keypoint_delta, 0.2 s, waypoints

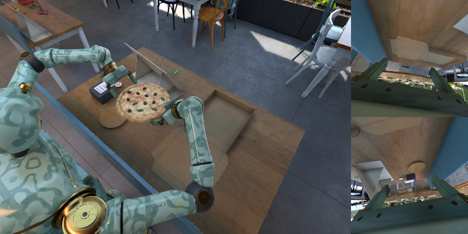R -57 647 497, -56 71 42, -60 -1 -80, 110. L -228 644 629, 55 72 -42, 61 0 79, 110. Base. Camera 924, 0 80 60, 100 0 0

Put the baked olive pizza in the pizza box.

R499500501 L501499499497501496502501503 B499497501
